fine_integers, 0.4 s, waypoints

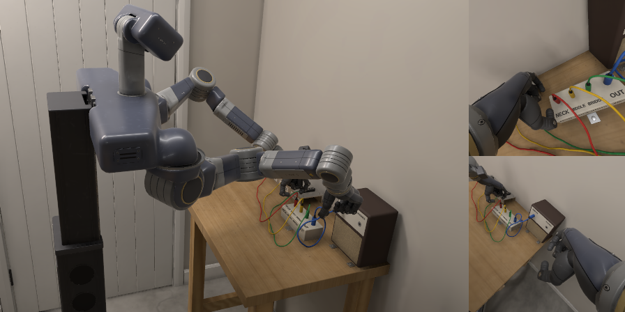R 501 -223 253, -8 20 -98, 94 34 0, 15, tips 18 26 106, 17 68 108, 6 44 74, -10 40 66, -21 39 60. L 630 165 78, 1 -16 -99, -100 -9 0, 26, tips 17 -18 106, 16 -76 108, 6 -44 74, -10 -41 66, -22 -39 59. Base. Camera -156 -1070 867, 37 84 -41, 93 -37 7
50132,-22297,25345,-16946,-24263,-1796,1481,1751,2589,10613,1721,6776,10764,637,4363,7435,-993,4023,6625,-2145,3919,5984,62979,16462,7842,22334,-20468,1777,2639,1658,-1841,10643,1640,-7577,10753,646,-4383,7444,-1001,-4059,6588,-2166,-3938,5936,0,0,0

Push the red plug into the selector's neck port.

50118,-22209,25357,-16948,-24263,-1800,1511,1744,2585,10605,1723,6844,10718,635,4394,7449,-1005,4031,6566,-2119,3923,5991,61965,20678,10885,21678,-19843,3098,2691,1668,-1791,10649,1625,-7600,10745,568,-4366,7468,-1002,-4063,6605,-2117,-3933,5902,10,9,-1
